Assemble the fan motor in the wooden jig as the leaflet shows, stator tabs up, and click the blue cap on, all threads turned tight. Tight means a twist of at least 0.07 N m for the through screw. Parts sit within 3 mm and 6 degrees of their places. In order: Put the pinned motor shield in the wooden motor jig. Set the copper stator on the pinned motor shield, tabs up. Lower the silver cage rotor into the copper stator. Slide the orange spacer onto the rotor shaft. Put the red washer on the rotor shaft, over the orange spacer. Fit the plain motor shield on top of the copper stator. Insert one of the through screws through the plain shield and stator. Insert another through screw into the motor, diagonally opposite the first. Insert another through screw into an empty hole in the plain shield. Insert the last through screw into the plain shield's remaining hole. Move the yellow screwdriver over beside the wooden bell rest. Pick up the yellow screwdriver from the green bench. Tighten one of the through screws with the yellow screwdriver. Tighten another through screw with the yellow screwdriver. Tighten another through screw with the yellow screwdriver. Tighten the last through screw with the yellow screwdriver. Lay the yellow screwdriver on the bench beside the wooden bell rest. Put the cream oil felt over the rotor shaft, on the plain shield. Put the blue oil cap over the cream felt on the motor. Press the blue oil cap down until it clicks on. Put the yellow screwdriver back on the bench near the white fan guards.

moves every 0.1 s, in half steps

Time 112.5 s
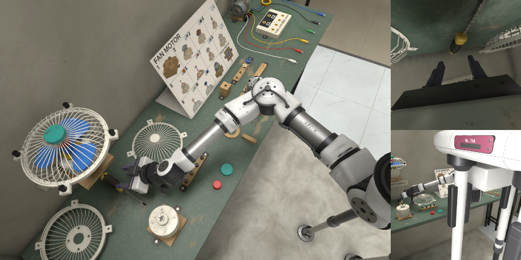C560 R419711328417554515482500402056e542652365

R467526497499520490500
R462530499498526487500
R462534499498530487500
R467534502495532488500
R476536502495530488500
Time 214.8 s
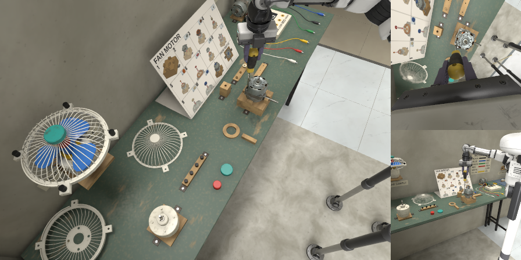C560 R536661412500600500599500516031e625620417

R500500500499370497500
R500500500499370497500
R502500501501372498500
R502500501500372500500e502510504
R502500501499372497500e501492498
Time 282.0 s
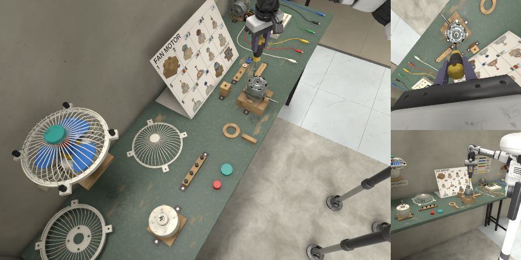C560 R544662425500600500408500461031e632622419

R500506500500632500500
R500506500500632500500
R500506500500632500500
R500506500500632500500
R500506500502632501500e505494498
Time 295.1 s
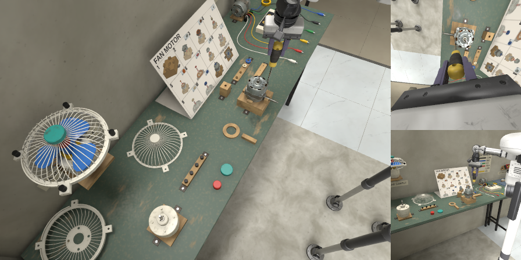C560 R556662417500600500404500527031e646615418

R501504503502624501500e501506503
R502504501502624501500
R500504500502622501500e498506503
R502504501502622501500e500500500
R500504500503622499500e497502501
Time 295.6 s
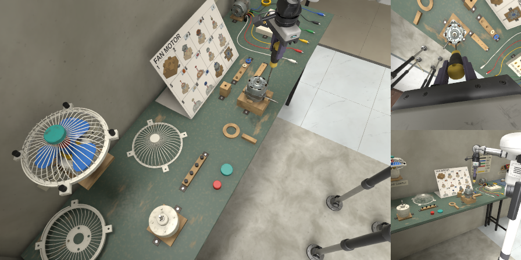C560 R557662417500600500476500597031e646615418

R501504503503622499500e498500499
R502504501503622499500
R502504501502618501500e499504502
R502504501501592498500
R501504503501562498500
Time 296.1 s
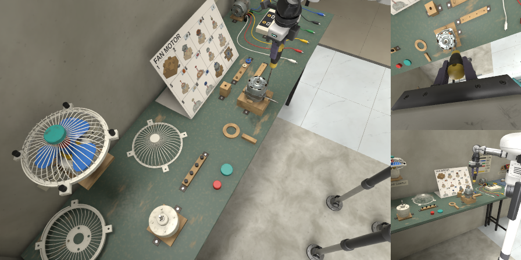C560 R557662417500600500567500574031e646615418

R502504501501544498500
R502504501501540498500
R502504501501540498500e496506502
R502504501501546498500e493518508
R502504501501572498500
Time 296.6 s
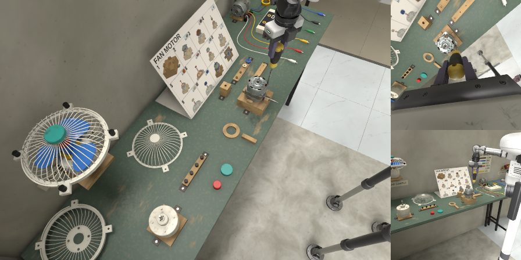C560 R557662417500600500590500543031e646615418

R502504501501600498500e497500501
R500504500501616498500e497502501
R500504500501620498500e495506502
R500500500501622498500e496500500
R502496501500608500500
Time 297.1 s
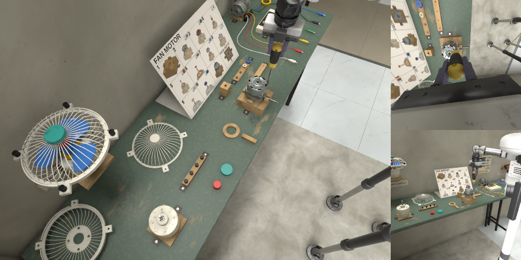C560 R556662417500600500588500452031e646615418

R502494501501526498500
R502494501499436497500
R501498498499382497500
R500500500498372499500
R500500500500372500500e495524509
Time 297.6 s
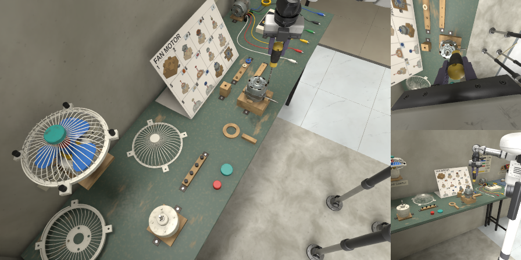C560 R557661417501600500600499492031e645619419

R500500500500372500500
R498500499500372500500
R500500500500372500500e497516505
R500500500501372498500e499506502
R502498501501370498500
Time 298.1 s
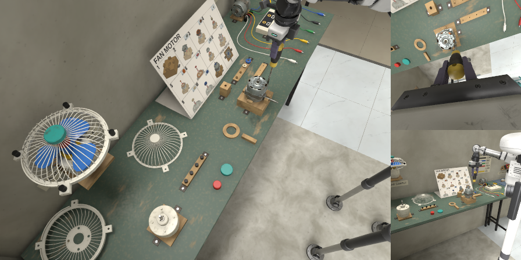C560 R557661417500600501552499585031e645623421

R500500500499370497500e501494498
R499500502498372499500
R499498502498372499500e504492498
R500500500500370500500e503498499
R500500500501370498500
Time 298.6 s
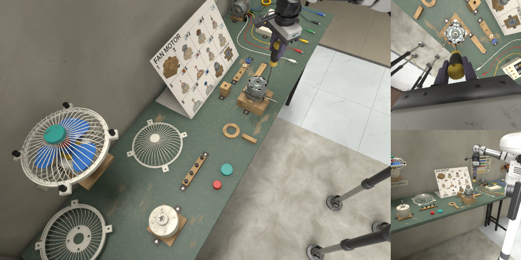C560 R557661418500600501446499584031e645623421

R500500500501372498500e500500500
R499500502499372497500e498498499
R499500502498372499500e500500500
R498500499498370499500e500500500
R498500499500370500500
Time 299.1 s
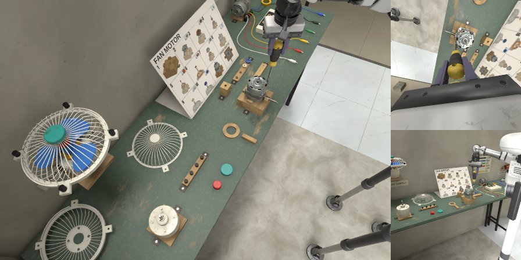C560 R556661418500600500401500489031e644624421

R501500498500370500500e501496498
R501500498499372497500e501496498
R500504500499372497500
R498506499500378500500
R500506500500420500500
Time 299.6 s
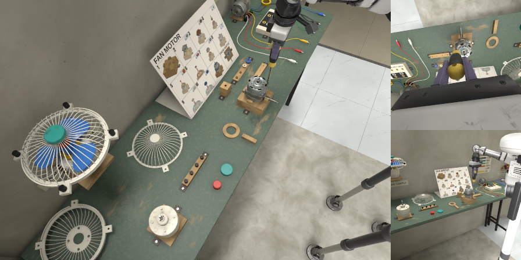C560 R556662417500600500464500407031e644626422

R500504500500466500500
hold
hold
R500506500500550500500
R500506500500600500500
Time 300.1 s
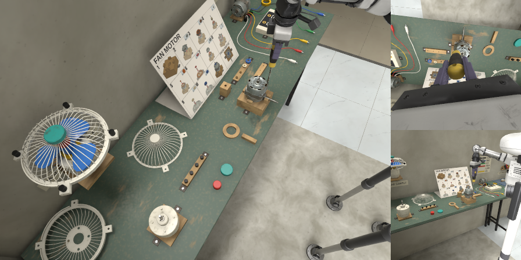C560 R556662417500600500470500405031e644627422

R500506500500628500500
R499506502501630503500e510464490
R501506503501632503500
R501506503502632501500
R499506502502630501500
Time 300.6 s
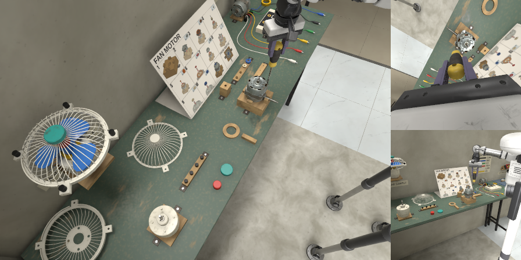C560 R557662417500600500401500484031e646619419

R500506500502630501500e503476490
R502506501502632501500e503488495
R501506503502632501500e502502501
R501506503502630501500e500502500
R501506503502630501500e501496498
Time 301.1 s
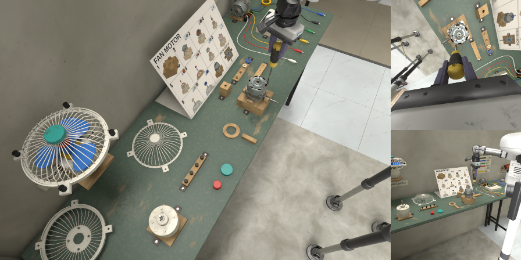C560 R557662417500600500442500581031e646616418

R502506501503632499500e500500500
R501506503503632499500
R502506501503630499500e497502501
R502506501501630498500
R502506501501632498500e498508503
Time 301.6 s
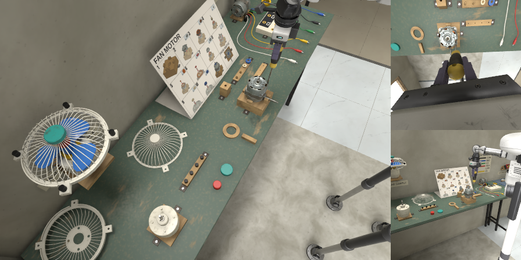C560 R556662417500600500546500589031e646615418

R502506501501626498500
R502506501501598498500
R502506501501568498500e499494497
R502506501501550498500e496516507
R502506501501544498500e495520509
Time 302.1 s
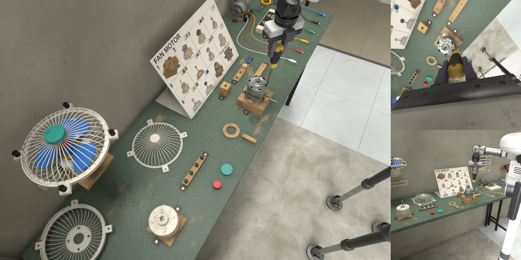C560 R556662417500600500595500532031e646615418

R502506501501544498500
R502506501501550498500
R502506501501578498500e498500499
R502504501500608500500e500502500
R502500501500626500500e498500499
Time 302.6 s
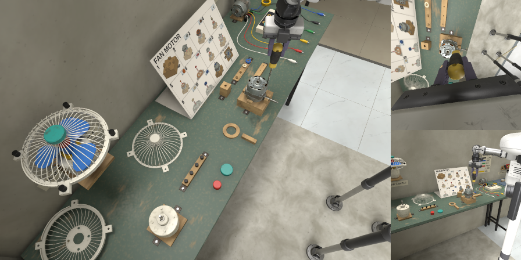C560 R556662417500600500597500475031e646615418

R502496501498614499500e497500501
R500496500499532497500
R500496500499438497500
R500500500501382498500
R502500501500372500500e495524509
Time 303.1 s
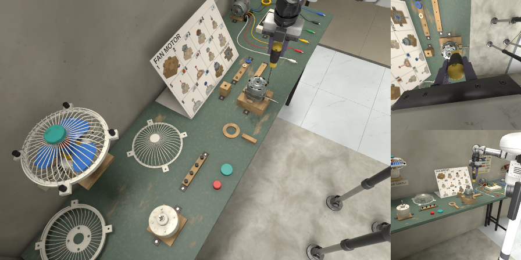C560 R556661417501600500596499471031e645619419

R502500501501372498500
R502500501499372497500
R500500500499370497500e494520506
R500500500499370497500e499504502
R502500501501372498500
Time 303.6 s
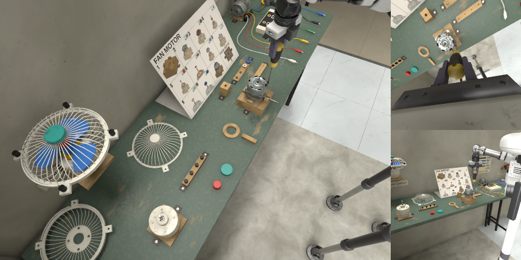C560 R557661417501600500568499573031e644623421

R502500501501372498500e501494498
R500500500498372499500e503500499
R499500502498370499500e504502500
R499500502498370499500e503498499
R499500502500370500500
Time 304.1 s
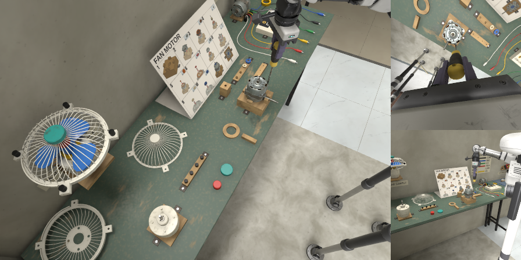C560 R557661418501600500465500594031e644623421

R500500500500372500500e503496499
R498502499500372500500e504500500
R498500499500372500500
R498500499498370499500e500500500
R498500499499370497500
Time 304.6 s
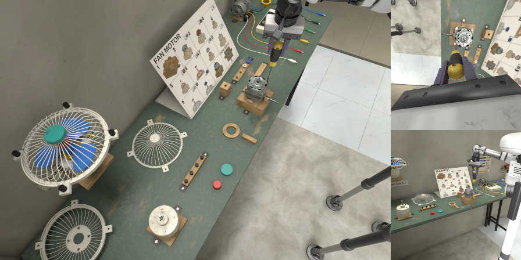C560 R556661418500600500401499510031e645624421

R500500500501370498500e501494498
R500500500500372500500e501496498
R500500500500372500500
R500504500499372497500
R498508499501378498500
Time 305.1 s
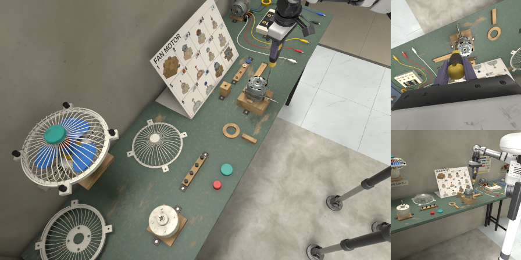C560 R556661417500600500447500415031e644626421

R500508500500420500500
R500504500500466500500
hold
hold
hold
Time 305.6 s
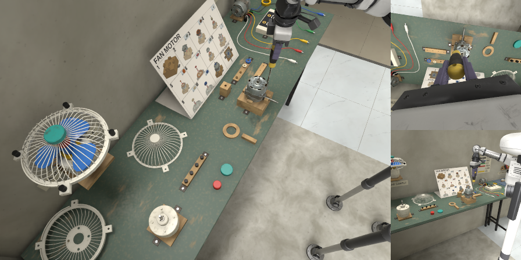C560 R556662417500600500480500402031e643629422

R500504500500550500500e511456488
R500506500502600501500
R500506500502628501500
R500506500502628501500
R499506502500630500500
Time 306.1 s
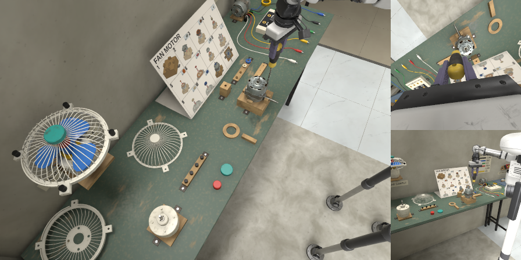C560 R556662417500600500418500442031e645619419

R501506503501630503500
R501506503502630501500e507480492
R501506503502630501500e504494498
R499506502502630501500e499506502
R501506503502626501500
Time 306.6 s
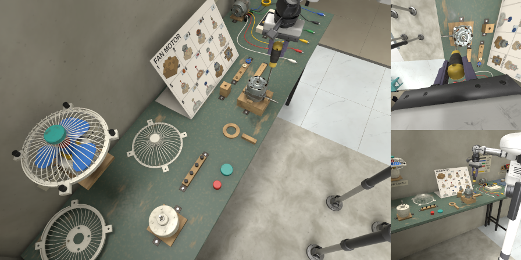C560 R557662417500600500412500547031e646615418

R501506503502598501500e501504503
R501506503502568501500e501514507
R501506503503548499500
R501506503503544499500
R501506503503544499500
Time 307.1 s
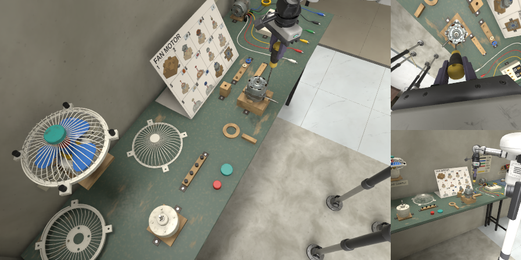C560 R557662417500600500455500589031e646615418

R501506503503550499500
R501506503503576499500e499506502
R502506501503606499500
R502506501503626499500e500512504
R502506501503630499500
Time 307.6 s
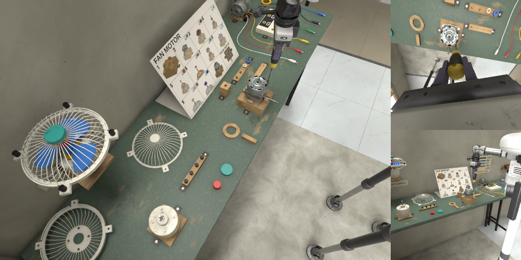C560 R557662417500600500526500597031e646615418

R501506503501630498500e498508503
R501506503501630498500e500498500
R502506501501630498500e498510503
R502506501503630499500e500500500
R502506501501630498500e500500500
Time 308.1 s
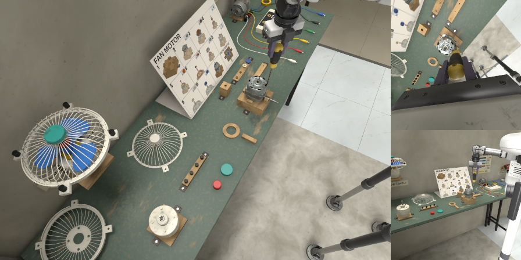C560 R556662417500600500598500520031e646616418

R502506501501630498500e500498500
R502500501501630498500e498500499
R500496500501620498500e497504501
R502496501500566500500
R502496501501502498500
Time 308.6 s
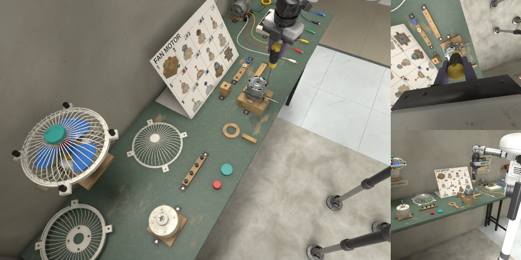C560 R556662417500600500572500431031e646616418

R500498500499466497500
R500500500499458497500
R500500500498456499500
R503500499500450500500
R501500498500424500500e500512504
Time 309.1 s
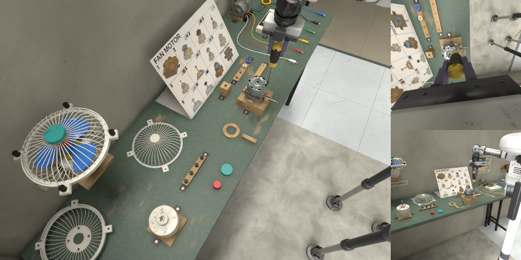C560 R557661417500600500592500460031e646618419

R500500500501394498500
R500500500499376497500
R500500500499372497500
R502500501498372499500e498510503
R502500501498372499500e502502501
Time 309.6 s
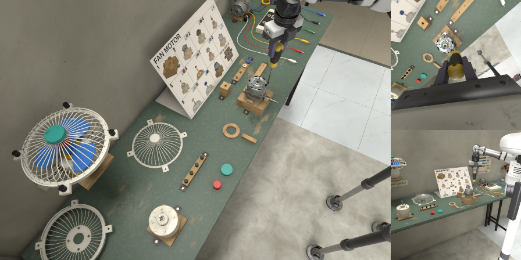C560 R557661417501600500583499556031e644623421

R502500501501372498500
R500502500501370498500e500500500
R499502502500370500500
R499502502498370499500e505494498
R499502502498372499500e503496499
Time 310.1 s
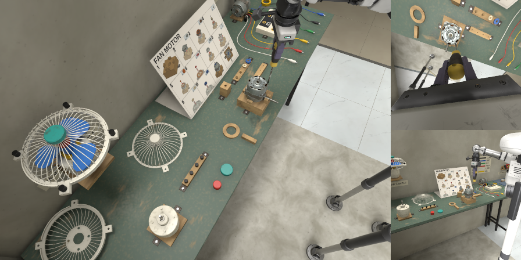C560 R557661417501600501486500599031e644624421

R497502501500372500500
R498500499500372500500e503500499
R498500499500370500500e503500499
R499500502500370500500e503498499
R499500502498370499500e502502501
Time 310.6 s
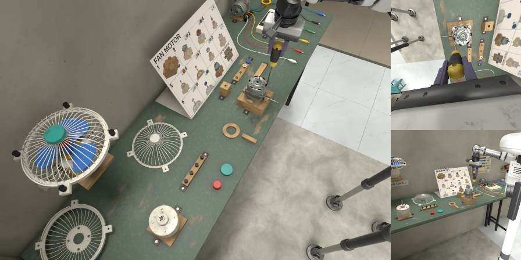C560 R557661417500600501405500531031e645624421

R499500502499372497500
R498500499500372500500e501494498
R498500499500370500500e503496499
R500500500500370500500
R501504498501370498500
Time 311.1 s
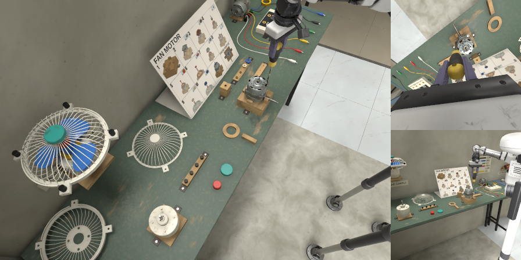C560 R556661417500600500430500429031e644624421

R500508500501380498500e500504500
R500506500500422500500e505488496
R500506500500466500500
hold
hold
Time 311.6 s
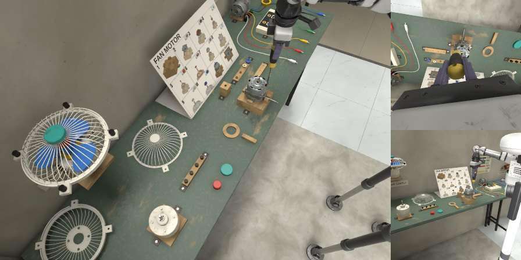C560 R557662417500600500481500402031e644624421

hold
hold
R499504502500552500500
R499506502500602500500
R499506502500630500500
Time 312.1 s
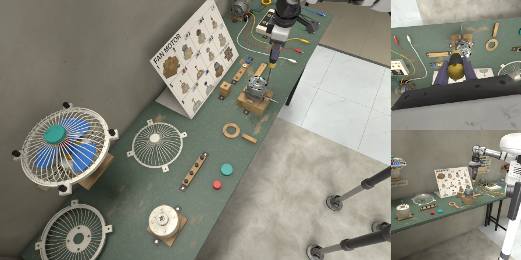C560 R556662417500600500451500413031e645622420

R502506501502630501500
R502506501502632501500e511460485
R502506501502632501500
R499506502502632501500e503486495
R499506502502632501500e500500500
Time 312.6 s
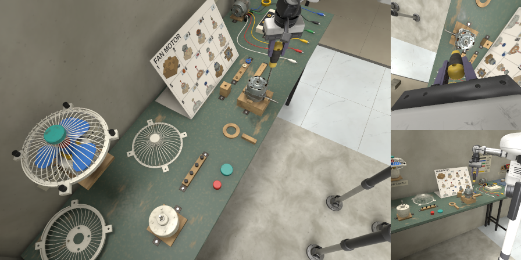C560 R557662417500600500400500505031e646615418

R501506503502632501500e498508503
R501506503502632501500
R501506503502632501500e502502501
R501506503502632501500e503498499
R502506501502632501500e500510504
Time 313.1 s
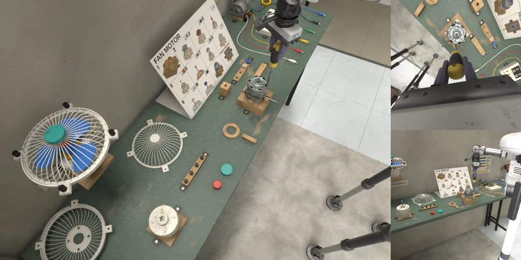C560 R557662417500600500460500592031e646615418

R502506501502634501500
R502506501503634499500e500502500
R501506503501632498500e498498499
R501506503501632498500e498508503
R502506501501632498500e500500500
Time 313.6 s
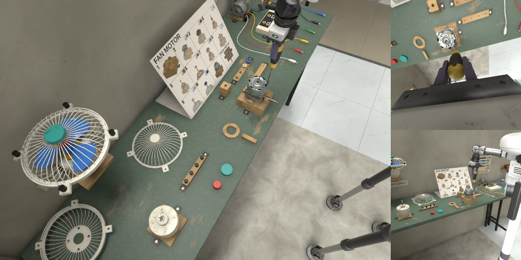C560 R556662417500600500565500576031e646615418

R502506501503632499500e500500500
R502506501501632498500e498498499
R502506501501632498500e499502502
R502506501501632498500e497502501
R502502501501632498500e500492496
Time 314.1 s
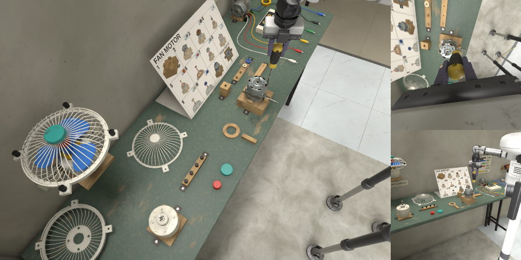C560 R556662417500600500597500475031e646615418

R502496501500618500500e497502501
R502496501501534498500
R500496500499440497500
R500500500499384497500
R500500500499372497500
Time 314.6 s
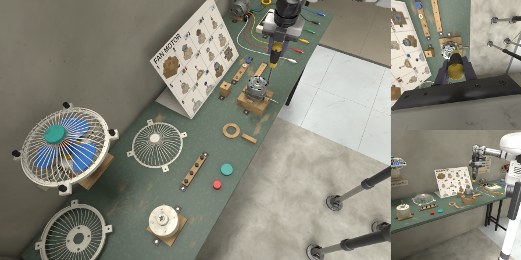C560 R556662417500600500595499469031e645619419

R502500501501372498500
R502500501501372498500
R502500501499372497500e499506502
R500500500499370497500e501496498
R502500501499370497500
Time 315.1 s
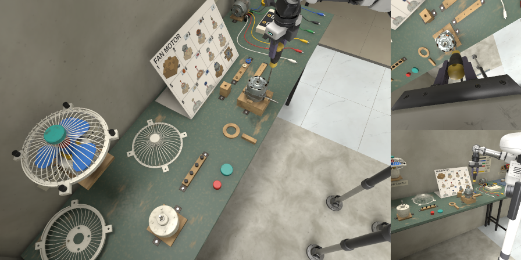C560 R557661417501600501570499572031e644623421

R500500500499370497500e503498499
R500500500498372499500
R500500500498372499500e504492498
R499502502498372499500e503498499
R499500502501370498500
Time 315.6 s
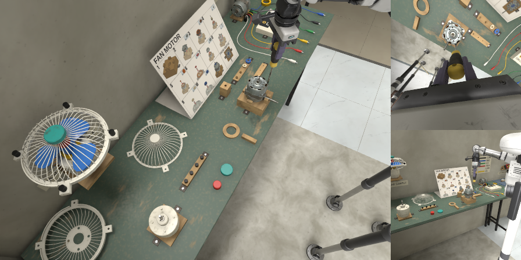C560 R557662418500600500467500594031e645623421

R500500500500370500500e503498499
R498500499500370500500
R499500502500372500500e503496499
R498500499500372500500e498496499
R499498502501372498500
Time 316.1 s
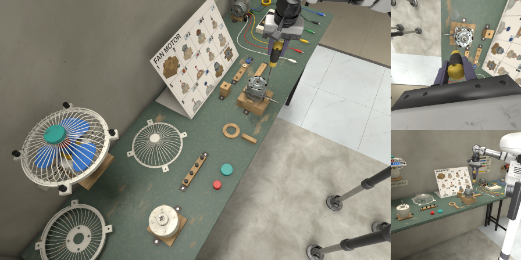C560 R556662418500600500401500512031e645623421

R500500500501370498500e501496498
R500500500499370497500e500498500
R500500500500372500500
R498504499500372500500e497518505
R500508500501378498500e500502500
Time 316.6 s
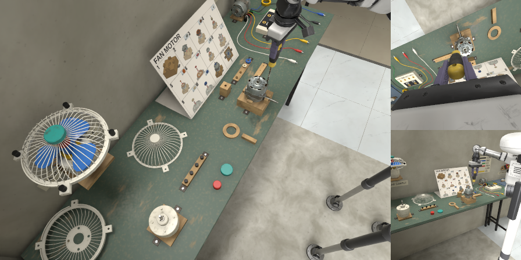C560 R556662417500600500445500416031e644626421

R500508500501420498500e501494498
R500506500500466500500e503498499
hold
hold
hold
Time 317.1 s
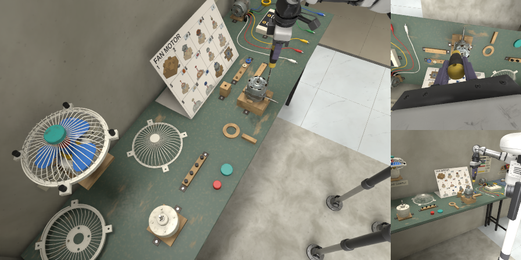C560 R556662417500600500479500402031e644625421

R500506500500550500500
R500506500500600500500
R500506500502628501500
R502506501502630501500
R501506503502630501500e511460485
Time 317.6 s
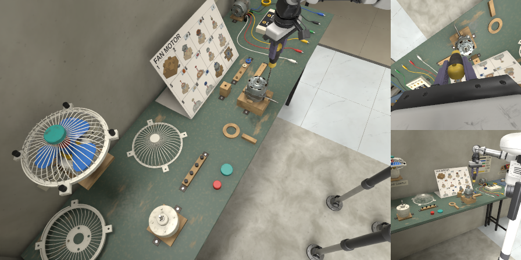C560 R556662417500600500418500443031e646619419

R501506503500632500500
R501506503502632501500e503488495
R502506501502630501500e502502501
R501506503502630501500e500510504
R501506503502630501500
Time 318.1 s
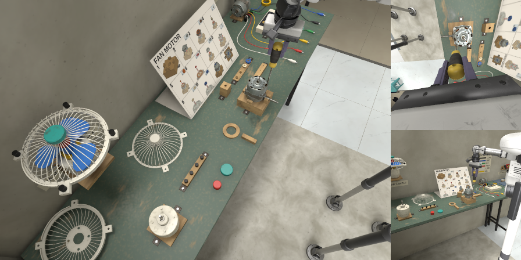C560 R557662417500600500413500549031e646616418

R501506503502632501500e499504502
R502506501502632501500
R500506500503630499500e498510503
R502506501503630499500
R499506502503630499500e496506502
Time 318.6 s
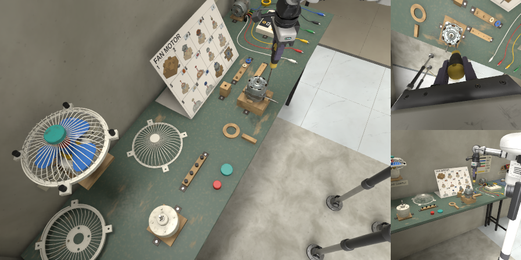C560 R557662417500600500505500600031e646615418

R501506503502632501500e500500500
R502506501503632499500e500500500
R502506501502632501500e501496498
R502506501501630498500e499502502
R501506503500630500500e499504502
